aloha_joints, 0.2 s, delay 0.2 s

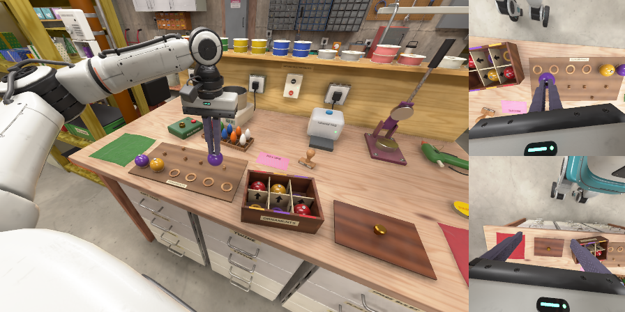R joints 142 52 -100 107 131 -111 60, 332 -242 331, 0 0 -100, 0 100 0, 128. L joints 102 52 -86 98 99 -102 64, 465 277 159, 0 1 -100, -30 95 1, 8. Torso joints 387. Base. Camera 145 40 465, 68 36 -64, 47 -88 0
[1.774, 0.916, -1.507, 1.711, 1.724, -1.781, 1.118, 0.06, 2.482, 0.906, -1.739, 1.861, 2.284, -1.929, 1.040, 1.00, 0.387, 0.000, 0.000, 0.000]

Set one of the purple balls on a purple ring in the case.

[1.758, 0.646, -1.498, 1.601, 1.726, -1.751, 1.277, 0.04, 2.483, 0.907, -1.738, 1.860, 2.285, -1.930, 1.039, 1.00, 0.386, 0.000, 0.000, 0.000]
